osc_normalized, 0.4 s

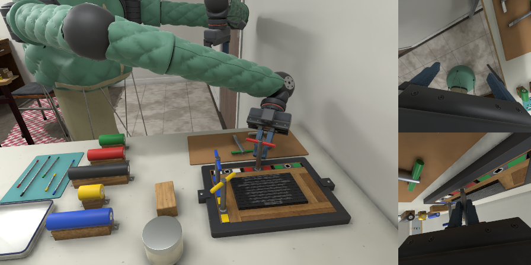R 954 -175 44, 10 -78 -61, 99 12 0, 12. L 672 91 185, 0 0 -100, 0 -100 0, 110. Camera 1120 -696 432, -49 71 -52, 83 55 -4

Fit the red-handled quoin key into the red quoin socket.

[-0.002, 0.000, -0.040, -0.002, -0.005, -0.011, 1.00, 0.000, -0.001, 0.000, 0.000, 0.000, 0.000, -1.00]
